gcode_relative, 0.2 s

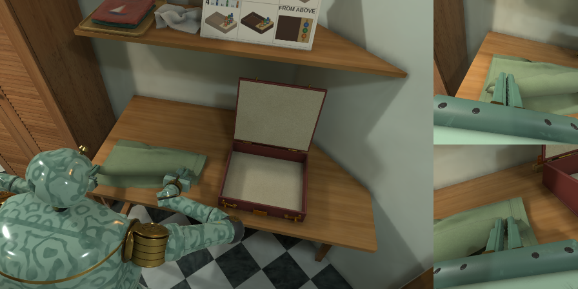R 552 -193 79, 93 -6 -36, -6 -100 -1, 9. L 466 189 103, 97 -7 -25, -7 -100 0, 3. Base. Camera -223 -492 1184, 65 13 -75, 21 -98 1

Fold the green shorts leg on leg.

T1 G91 G1 X-2.7 Y0.8 Z-9.6 A0.1 B1.7 C0.1 S5.3
T2 G91 G1 X-5.4 Y1.0 Z-18.8 A0.0 B1.2 C0.0 S0.0
